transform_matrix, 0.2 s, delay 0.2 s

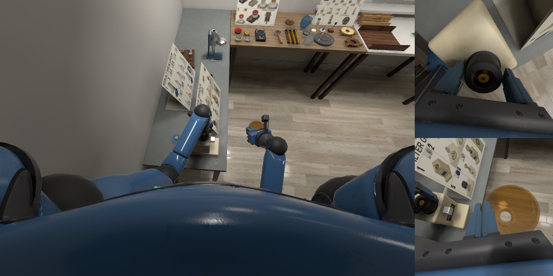R 451 -209 310, 68 19 -71, 27 -96 0, 4. L 481 24 196, 0 0 -100, 64 -77 0, 72. Base. Camera 91 0 988, 42 0 -91, 1 -100 0
right matrix: 0.681 0.269 0.681 0.451 0.188 -0.963 0.192 -0.209 0.708 -0.003 -0.707 0.310; gripper: 0.004
left matrix: 0.769 0.639 0.000 0.481 0.639 -0.769 -0.003 0.024 -0.002 0.002 -1.000 0.196; gripper: 0.072
base: 0.000 0.000 0.000

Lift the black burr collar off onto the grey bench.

right matrix: 0.681 0.269 0.681 0.451 0.188 -0.963 0.192 -0.209 0.708 -0.002 -0.706 0.310
left matrix: 0.770 0.638 -0.001 0.481 0.638 -0.770 -0.002 0.024 -0.002 0.001 -1.000 0.197; gripper: 0.051
